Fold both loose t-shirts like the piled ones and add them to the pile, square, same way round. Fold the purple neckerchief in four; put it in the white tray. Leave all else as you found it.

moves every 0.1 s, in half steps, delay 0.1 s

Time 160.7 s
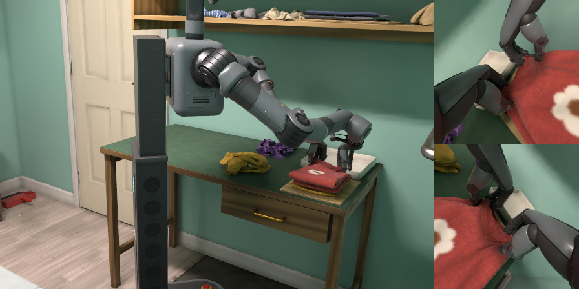C517 R625640645500600500510500600018t517528624i525564625m506563625r486563621e558580565 L602640661500600500412500452019t516471624i525436625m506436625r486437621e541554722

R504498507t500499500i500502500m500502500r500502500 L505498505t501501500i500498500m500497500r500497500
R504498507t500494500i501507500m500507500r499507500 L505498505t501503500i501494500m500494500r499494500e502494500
R501498506t500499500i500501500m500501500r500501500 L505498505t501500500i500497500m500498500r500497500e502494500
R501498506t500494500i501506500m500506500r499506500 L505498503t500505500i501494500m500494500r499494500e500494502
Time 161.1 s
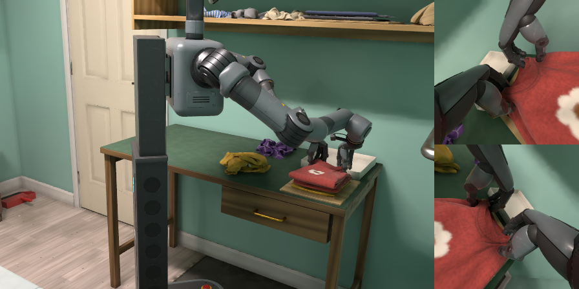C517 R626640647500600500510500600026t517525624i525568625m506568625r486568621e559579567 L604640662500600500412500452029t517477624i526431624m506431624r485431621e541553722

R504498507t500495500m500505500r500505500 L505498505
R509498513 L509498513
R514500520i500502500 L513498522
R515500525r500501500 L515500525
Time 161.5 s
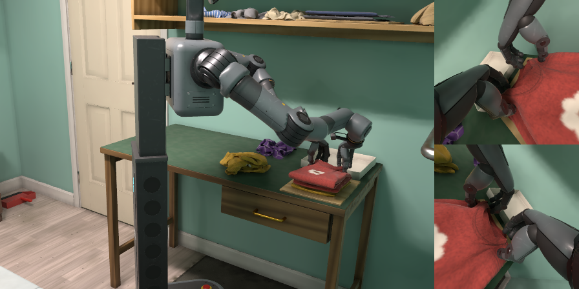C517 R627639648500600500510500599038t517520624i526574625m506574625r485574621e559579568 L605639663500600500412500452040t517481624i526426624m506425624r485425621e541553723

R515500525 L515500525
R517498523 L515500525
R518500521 L515500525t500499500
R517500523 L513500524
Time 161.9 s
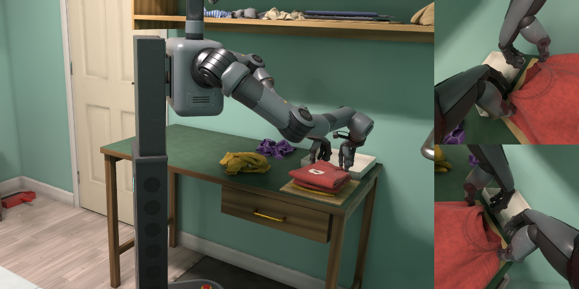C517 R630640654500600500510500600039t517519624i526575625m506575625r485575621e562578575 L608639668500600500412500452041t517482624i526425624m506425624r485425621e540552725

R515498522 L513498524
R513488514 L508488519
R512476508 L500478512e496478513
R511470502 L496470509
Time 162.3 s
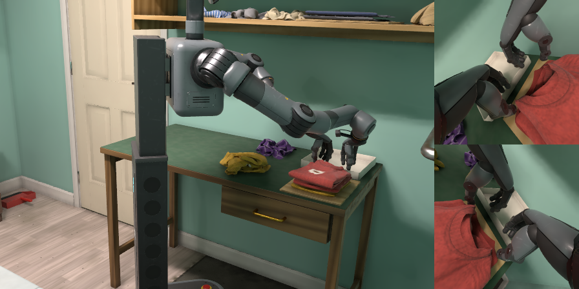C517 R634639658500600500510500600039t517519624i526575625m506575625r485575621e564576581 L611639673500600500412500452040t517481624i526425624m506425624r485425621e539551728

R510470500 L496470511
R512470500 L496472511
R510472500 L496472509
R504476489500502500500 L488474500500498500500
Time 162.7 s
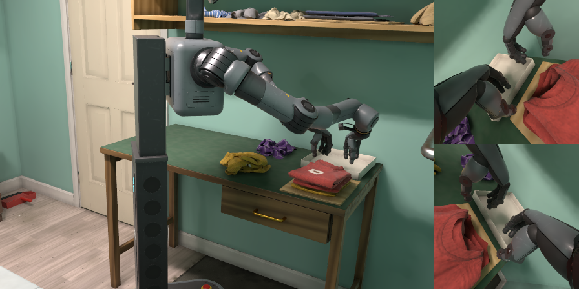C517 R636632658500600500510500600039t517519624i526575625m506575625r485575621e566573582 L610632676500600500412500452040t517481624i526425624m506425624r485425621e538546731

R496478478500506500500 L478478490500496500500
R492480471500506500500 L472480483500494500500
R492480469500506500500 L472480481500494500500
R494480471500506500500 L474482485500492500500e504490497
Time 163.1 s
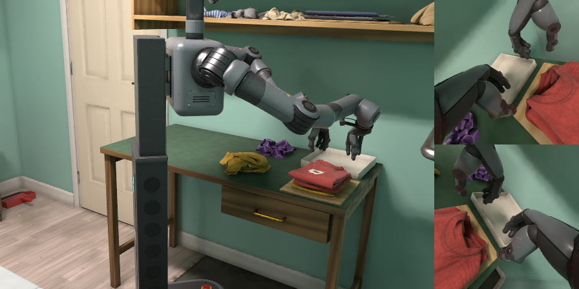C517 R636628655500600500513500599039t517519624i526575625m506575625r485575621e565573577 L606627674500600500414500450040t517481624i526425624m506425624r485425621e537544732

R493482473500506500500e494496462 L475482487500492500500e504488497
R493482473500508500500 L474482485500494500500e504488497
R492480471500508502500 L474480483500494500500e504490497
R492480471500506502500 L472482483500494502500e502498498
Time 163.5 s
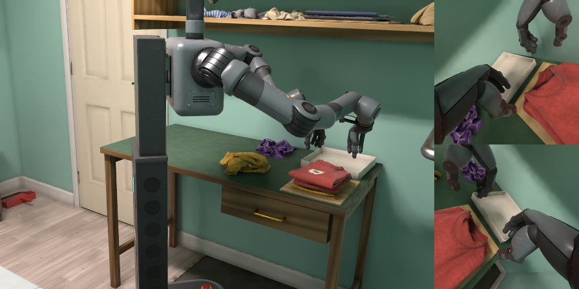C517 R635623648501600500518500598039t517519624i526575625m506575625r485575621e564572568 L601623671501600500416501445040t517481624i526425624m506425624r485425621e538542732

R494480473500506500500 L474480485500494502500e502496498
R494482473500506500500 L474482485500492500500
R493482473500506500500 L473482485500492500500
R494478471500506500500 L474480485500494500500
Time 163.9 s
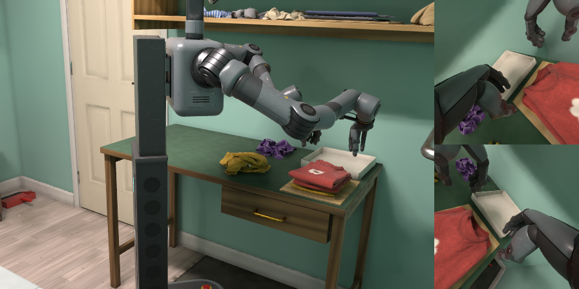C517 R633620642500600500523500597039t517519624i526575625m506575625r485575621e562572562 L595619668500600500419500441040t517481624i526425624m506425624r485425621e538541732

R492482471500508500500 L474480485500494500500
R493480473500508500500 L474480485500494500500
R493480473500506500500 L472480483500494502500
R493482473500506502500 L474482483500494500500
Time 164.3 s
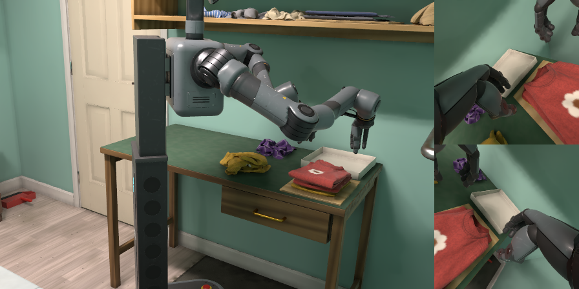C517 R632615636501600500528500596039t517519624i526575625m506575625r485575621e559571555 L589615664500600500422500437040t517481624i526425624m506425624r485425621e539541731

R493482473500506500500 L477484486500494500500
R496488482 L484488493
hold
hold
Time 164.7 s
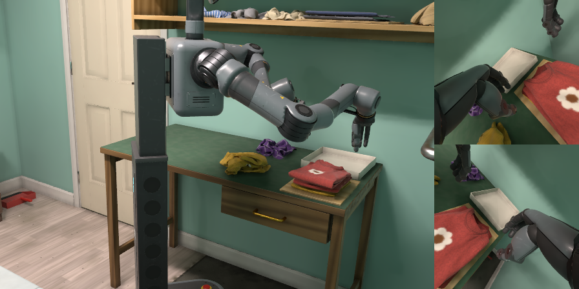C517 R631612631501600500532500595039t517519624i526575625m506575625r485575621e557570551 L585612661500600500425500434040t517481624i526425624m506425624r485425621e540541730

hold
hold
L500500498
R498500500 B494500500
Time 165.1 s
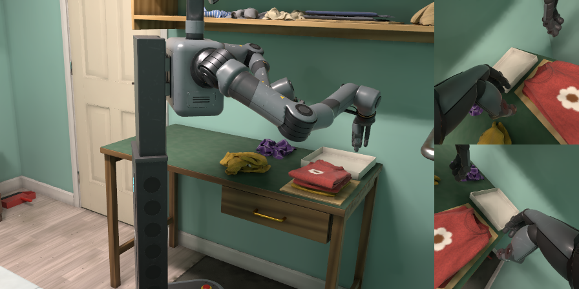C517 R631612631501600500532500595039t517519624i526575625m506575625r485575621e557570551 L585612662500600500425500434040t517481624i526425624m506425624r485425621e539541730

B484500500
B472500500
R491494498500500500500 B462500500
B452500500
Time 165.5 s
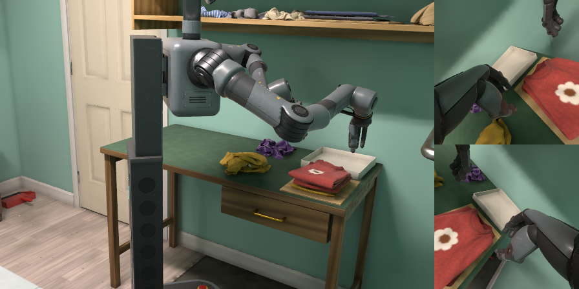C517 R626613630500600500532500595039t517519624i526575625m506575625r485575621e551570549 L580612660500600500425499434040t517481624i526425624m506425624r485425621e533541728

B444500500
B438500500
B435500500
B433500500
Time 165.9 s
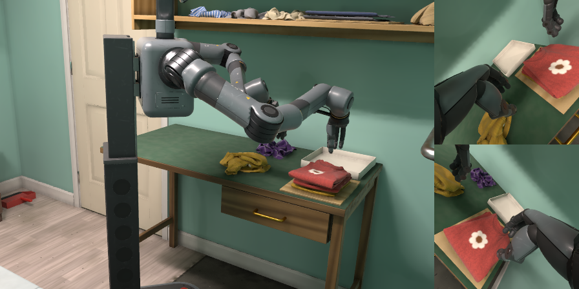C517 R602612624500600500532500595039t517519624i526575625m506575625r485575621e529570544 L556612655500600500425500434040t517481624i526425624m506425624r485425621e511541723

B434500500
B436500500
B440500501
B446500500
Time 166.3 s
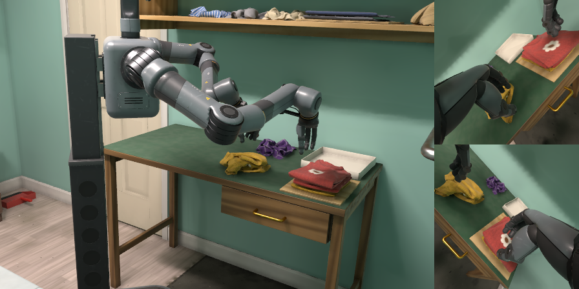C517 R575612618500600500532500595039t517519624i526575625m506575625r485575621e501570537 L529611648500600500425500434040t517481624i526425624m506425624r485425621e484541716

B455500500
B465500500
B475500500
L507506503500498502500 B486500500
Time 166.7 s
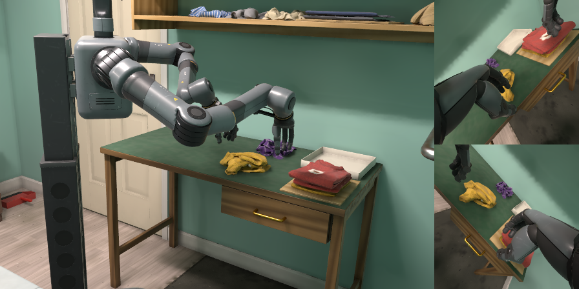C517 R554611613501600500531500595039t517519624i526575625m506575625r485575621e481570532 L508611643501600500425500434040t517481624i526425624m506425624r485425621e464541712

Le503494495 B496500503
B501500512
B501500525
R498500509 L498502509 B500500539
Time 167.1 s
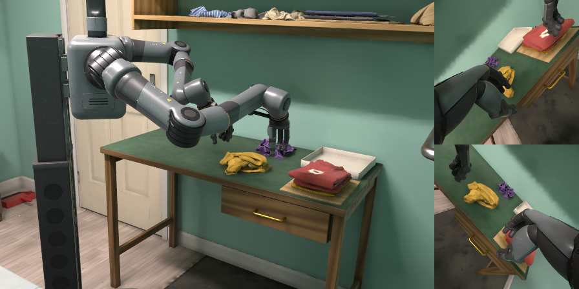C517 R552612613500600500531500595039t517519624i526575625m506575625r485575621e479570533 L506611643500600500426500433040t517481624i526425624m506425624r485425621e460540711

R493496505 L493498505 B499500550
R492496500 L492496500 B499500559
B499500566
R496498499 B500500572
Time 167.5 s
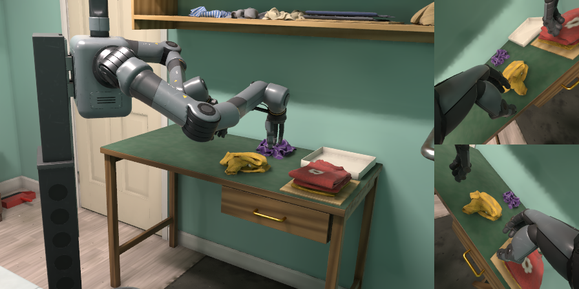C517 R551612636500600500518500598039t517519624i526575625m506575625r485575621e489570545 L501612660500600500435500424040t517481624i526425624m506425624r485425621e447540720

B500500576
B501500579
B501500580
B500500578
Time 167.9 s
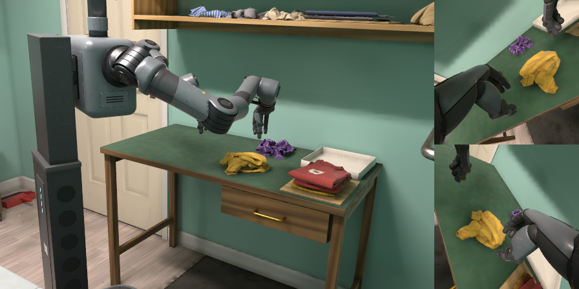C517 R542612671500600500496500600039t517519624i526575625m506575625r485575621e502570569 L489612683500600500454500411040t517481624i526425624m506425624r485425621e422540730

B500500575
B500500569
L498500498 B500500562
B500500553
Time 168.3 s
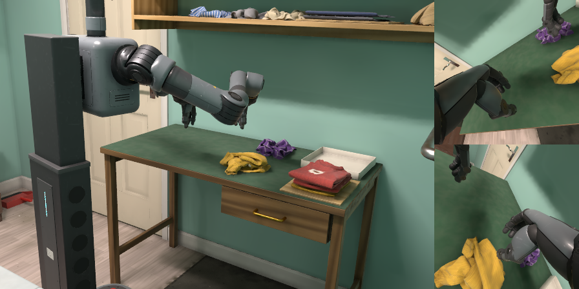C517 R526611703500600500473500596039t517519624i526575625m506575625r485575621e510570595 L471611703500600500475500403040t517481624i526425624m506425624r485425621e396540734

B500500543
R499500496 L499500496 B500500532
R501500494 B500500520
L501500496
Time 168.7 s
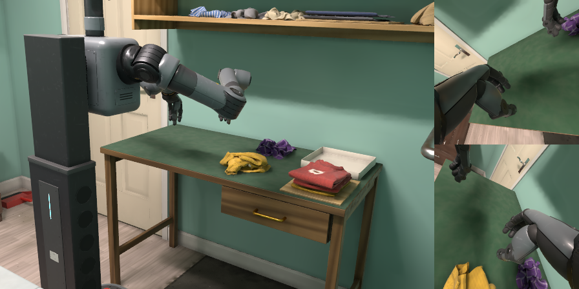C517 R512612721500600500461500592039t517519624i526575625m506575625r485575621e511570611 L458612713500600500488500401040t517481624i526425624m506425624r485425621e379540734

R504500497
hold
hold
hold
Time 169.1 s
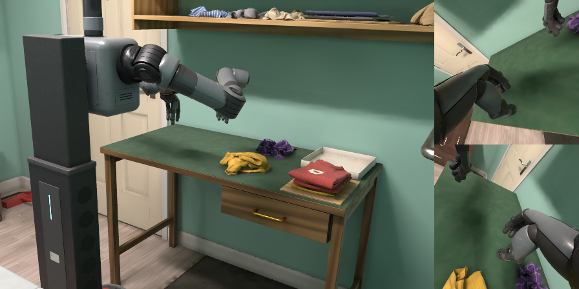C517 R511612722500600500459500591039t517519624i526575625m506575625r485575621e511570613 L457612714500600500490500401040t517481624i526425624m506425624r485425621e378540734

hold
hold
hold
hold
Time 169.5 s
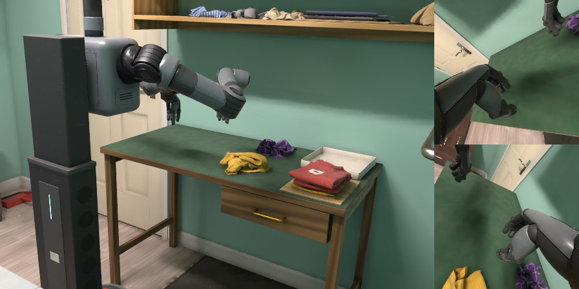C517 R511612722500600500460500591039t517519624i526575625m506575625r485575621e511570613 L457612714500600500489500401040t517481624i526425624m506425624r485425621e378540734

hold
L504504499500514500500t500503500i500497500m500497500r500497500
L508510500500530500500t500505500i500495500m500495500r500495500
L511512502500536500500
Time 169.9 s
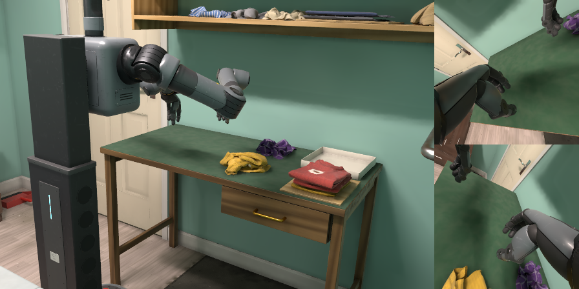C517 R512612722500600500460500591039t517519624i526575625m506575625r485575621e511570613 L458612714500600500485500401041t517482624i526425624m506424624r485424621e378540734

L511512502500534500500
L511512502500534500500
L511514502500534500500e483490505
Re500500502 L510512500500534498500e484490503
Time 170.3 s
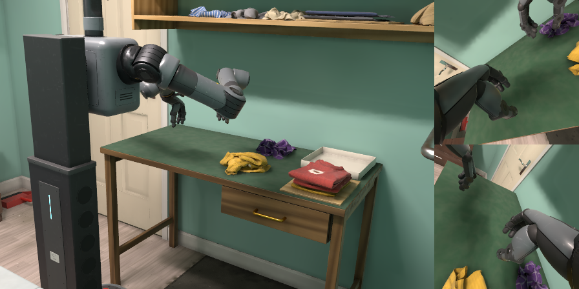C517 R512612722500600500459500591039t517519624i526575625m506575625r485575621e511570613 L460615714499600500460500408049t517486624i527421624m506420624r484420621e374539735

L511510502500536498500
L511510502500536500500
L508516500500534500500
L511512502500534498500
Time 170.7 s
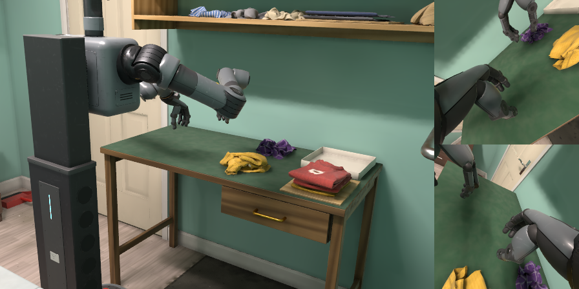C517 R511612722500600500459500591039t517519624i526575625m506575625r485575621e511570613 L463618715499600500438500422049t517486624i527421624m506420624r484420621e371538735

L511512502500534500500
L511512502500534500500e492494502
L513512502500534500500e496492501
Re498500502 L513512502500534498500e496492501
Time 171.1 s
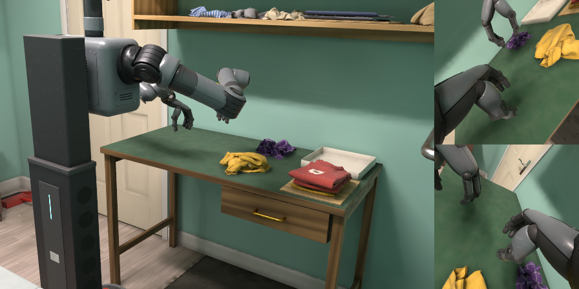C517 R512612722500600500459500591039t517519624i526575625m506575625r485575621e511570613 L466620715499600500420500440049t517486624i527421624m506420624r484420621e369537736

L511510502500534498500e496492501
L511510504500534500500e500494500
L508516500500534500500e504496499
L512512500500536500500e508492500
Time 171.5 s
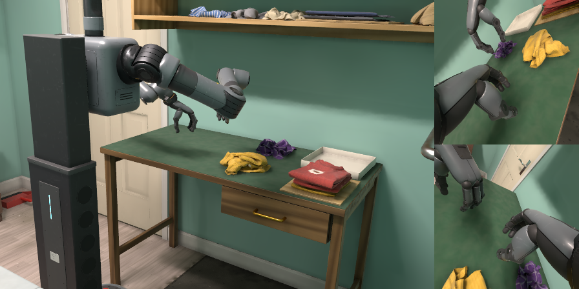C517 R512612722500600500459500591039t517519624i526575625m506575625r485575621e511570613 L468623716500600500407500463049t517486624i527421624m506420624r484420621e368535736

L513510502500536500500e514486497
L513512502500534500500
L511510502500532500500
L506506501498520500500
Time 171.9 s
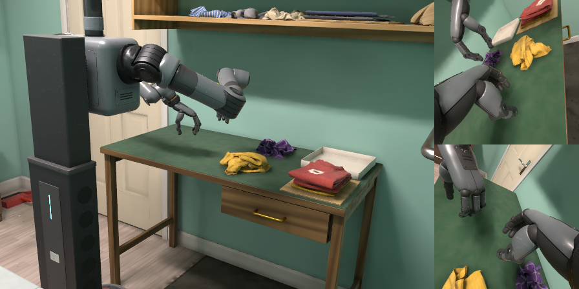C517 R512612722500600500459500591039t517519624i526575625m506575625r485575621e511570613 L471626717500600500401500489049t517486624i527421624m506420624r484420621e371533736

hold
hold
L496500499
hold
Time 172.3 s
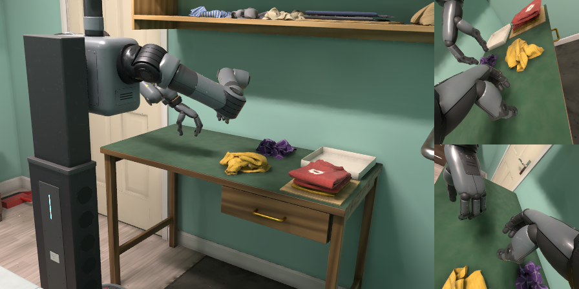C517 R512612722500600500459500591039t517519624i526575625m506575625r485575621e511570613 L473627717500600500400500498049t517486624i527421624m506420624r484420621e373531735

hold
L498500498
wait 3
R515498483500498500500t500495500i500505500m500505500r500504500 L505500493502496500500t500496500i500504500m500505500r500504500
R532496465500496500500r500505500 L512500489502492500500t500491499m500502500
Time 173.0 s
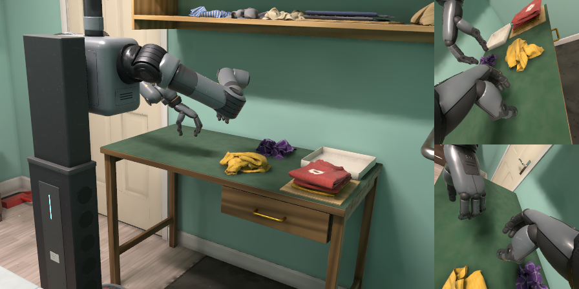C517 R512612722500600500459500591039t517519624i526575625m506575625r485575621e511570613 L472627717500600500400500497049t517486624i527421624m506420624r484420621e373531735

R542496455500494500500 L516500489500492498500t500497500i500502500r500502500
R540496455500494500500 L518500488500492498500t500495500i500502500m500502500r500502500
R540496457500496500500 L516502489500490500500t501487498i499508499m500505499r500501500
R538496458500496500500 L514500489500492500500t500499500i500501500m500501500
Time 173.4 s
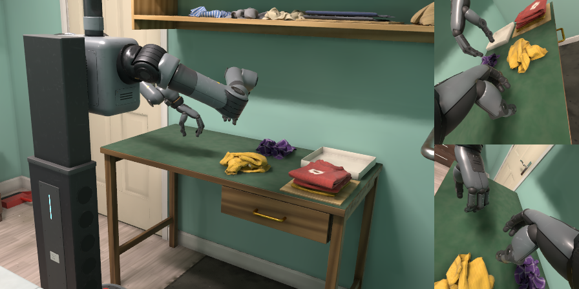C517 R520611714500600500456500590049t517514624i527579625m506580625r484580621e513568607 L476627715500600500400500491041t517480623i526424625m506423624r485424621e375534735

R539496460500494500500 L514500489500492500500t500505500m500500501
R540496457500494498500 L516502491500492500500m500499501
R538496458498494498500 L516502489500492500500
R538494458498496500500 L516500489500490500500
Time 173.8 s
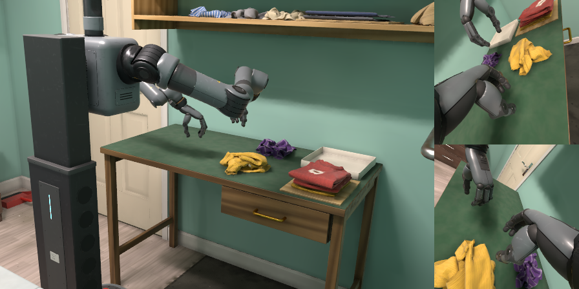C517 R528610706500600500453500588049t517514624i527580625m506580625r484580621e514566601 L479627713500600500401500485039t517480623i526425624m506425625r485424621e378536734

R538496458500496500500 L516500489500490500500
R538496458500494500500 L516502489502492498500
R539498460500494500500 L518502488502492498500
R539500462500496500500 L524502485500490500500
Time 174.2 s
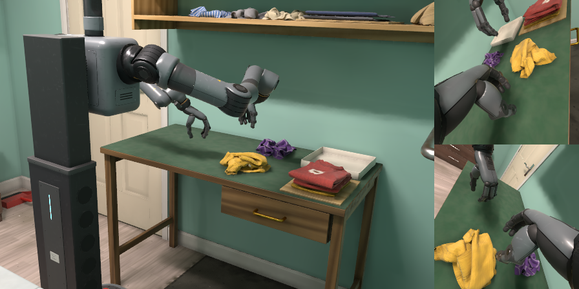C517 R537609697500600500449500586049t517514624i527580625m506580625r484580621e515564597 L483628711500600500402500478040t517481623i526425624m506425625r485424621e382539732

R540504465500494500500 L531504482500486500500e538510484
R540506467500492500500e505490505 L538504478500482500500
R541510469500490500500 L544504475500480500500
R541510469500490498500 L548504474500478500500
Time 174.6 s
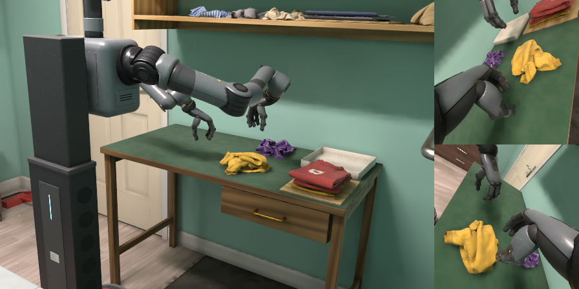C517 R546610689500600501445499584049t517514624i527580625m506580625r484580621e515563595 L490629707500600500405500468040t517481623i526425624m506425625r485424621e389542729

R539516470498490498500 L547508472502478500500
R541512471498492500500 L549506472502478498500
R541512471500492500500 L549506472500480498500
R540512474500490498500 L548508474500480500500
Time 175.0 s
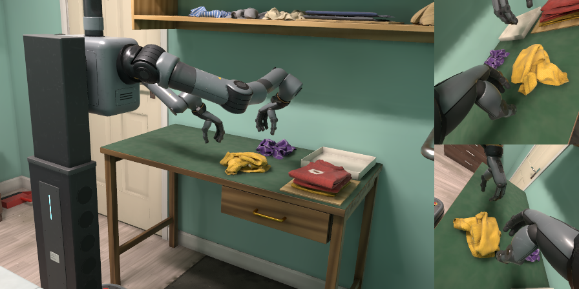C517 R556613683500600500440500580049t517514624i527580625m506580625r484580621e516562598 L501630701500600500411500454040t517481623i526425624m506425625r485424621e400547722

R534512475500490498500 L544510475502478500500e547516450
R528510478500492500500 L538516478502480498500
R521506484 L525528485500488498500
R512502489 L515536491
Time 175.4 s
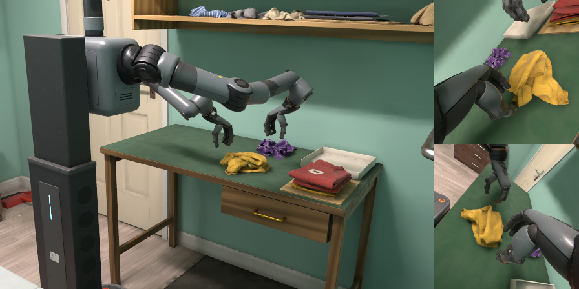C517 R564616677500600501434499575049t517514624i527580625m506580625r484580621e516561604 L511633696500600500420500441040t517481623i526425624m506425625r485424621e410551711

R503500495 L504524497
L498508500
hold
hold
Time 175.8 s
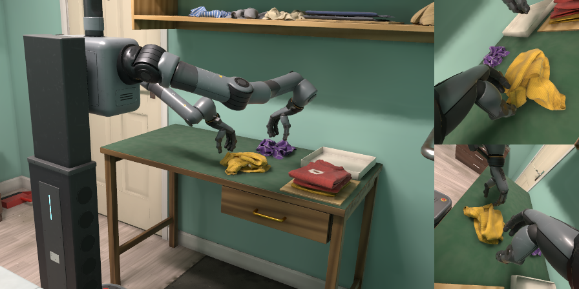C517 R566617676500600501434500575049t517514624i527580625m506580625r484580621e516560605 L513638695500600500421500439040t517481623i526425624m506425625r485424621e412555707

hold
hold
R496498499
R495496497
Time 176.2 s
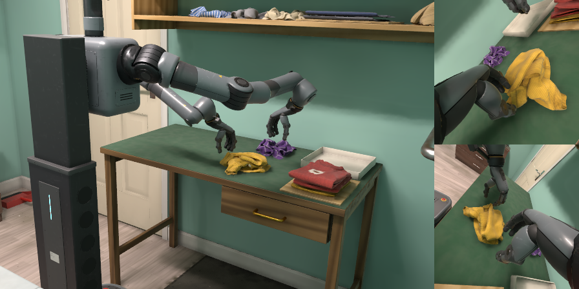C517 R566617676500600500434500575049t517514624i527580625m506580625r484580621e516560605 L513638695500600499421500439040t517481623i526425624m506425625r485424621e412555707

hold
R497498496
hold
hold
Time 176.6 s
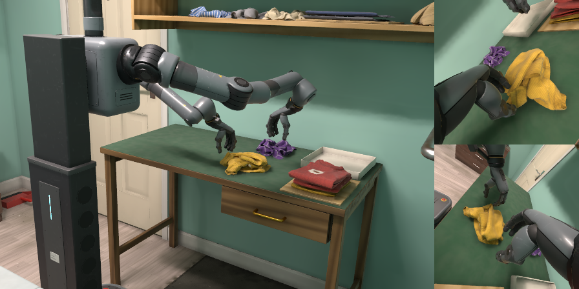C517 R565616676500600500434500575049t517514624i527580625m506580625r484580621e516560605 L513638695500600500421500439040t517481623i526425624m506425625r485424621e412555707

L489500506
L482500512
L478500513
L480498512
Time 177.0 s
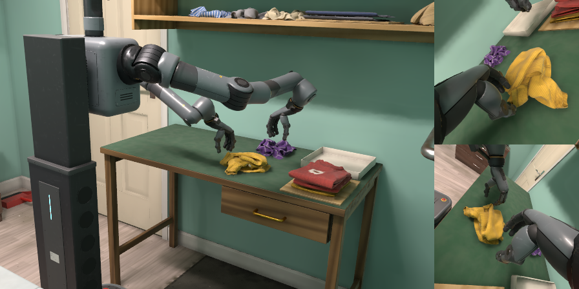C517 R565616676500600500434500575049t517514624i527580625m506580625r484580621e516560605 L512638696500600500421500439040t517481623i526425624m506425625r485424621e411555709

L480498512
L482500512e491492514
L487508505
L494512499
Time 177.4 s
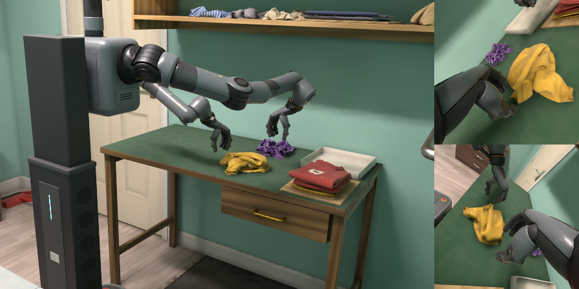C517 R565616676500600500434500575049t517514624i527580625m506580625r484580621e516561605 L508638699500600499421500439040t517481623i526425624m506425625r485424621e408554713

L497514496
L498516498
L498518498
L497516496
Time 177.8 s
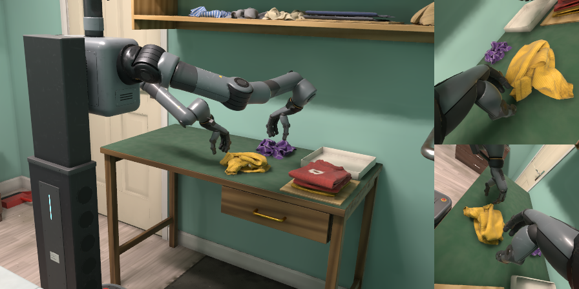C517 R565616676500600500434500575049t517514624i527580625m506580625r484580621e516561605 L507641699500600499421500439040t517481623i526425624m506425625r485424621e408556712

L496508491
L493502485
L492500481
L492500481
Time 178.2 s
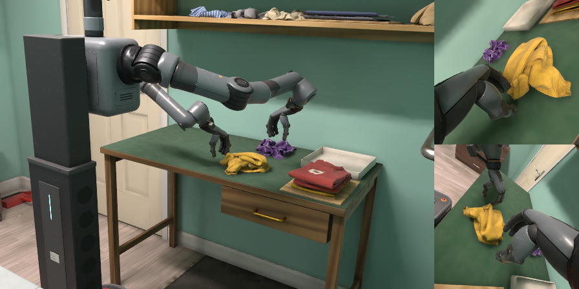C517 R565616676500600500434500575049t517514624i527580625m506580625r484580621e516561605 L507643697500600499421500439040t517481623i526425624m506425625r485424621e408558711

L492500481
L493498483
L499498484
L507498482e514496487
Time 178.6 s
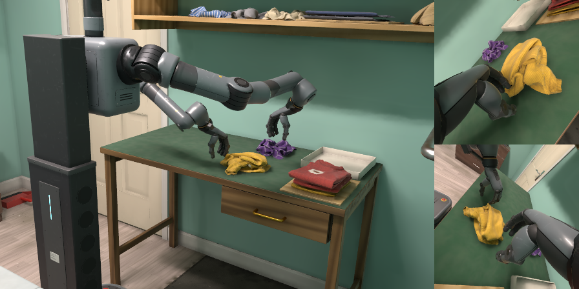C517 R565616676500600500434500575049t517514624i527580625m506580625r484580621e516561605 L506643694500600499421500439040t517481623i526425624m506425625r485424621e408558711

L509498484
L509498486
L511498485
L509498486
